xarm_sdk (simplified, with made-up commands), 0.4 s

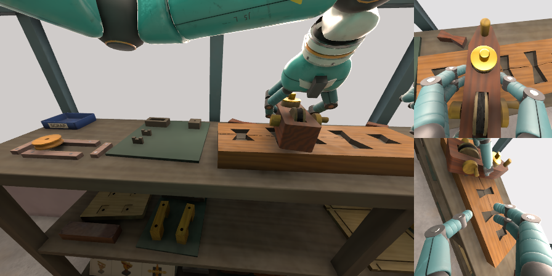R 539 -106 154, 38 65 -66, 82 9 56, 37, tips 0 -28 145, 12 26 146, -12 26 146. L 558 66 116, 59 16 -79, 29 -96 2, 49, tips 0 33 145, 12 -33 146, -12 -34 146. Base. Head 33 28. Camera 184 50 224, 74 48 -47, 54 -84 0
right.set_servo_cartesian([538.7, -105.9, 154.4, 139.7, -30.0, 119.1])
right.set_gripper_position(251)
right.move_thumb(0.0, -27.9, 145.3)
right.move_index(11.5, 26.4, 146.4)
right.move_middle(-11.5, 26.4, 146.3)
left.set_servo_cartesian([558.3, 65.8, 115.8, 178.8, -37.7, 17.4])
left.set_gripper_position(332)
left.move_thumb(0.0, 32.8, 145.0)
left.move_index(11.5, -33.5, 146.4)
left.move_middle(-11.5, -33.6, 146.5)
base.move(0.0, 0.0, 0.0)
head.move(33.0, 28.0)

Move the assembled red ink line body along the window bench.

right.set_servo_cartesian([539.3, -106.5, 154.4, 139.7, -30.0, 119.1])
right.set_gripper_position(255)
right.move_thumb(0.0, -27.9, 145.2)
right.move_index(11.5, 26.0, 146.1)
right.move_middle(-11.5, 26.0, 146.0)
left.set_servo_cartesian([558.3, 65.4, 116.8, 178.9, -37.7, 17.4])
left.set_gripper_position(233)
left.move_thumb(0.0, 3.0, 134.2)
left.move_index(11.5, -8.6, 140.2)
left.move_middle(-11.5, -8.8, 140.2)
base.move(17.4, -33.3, 0.2)
head.move(32.9, 28.0)
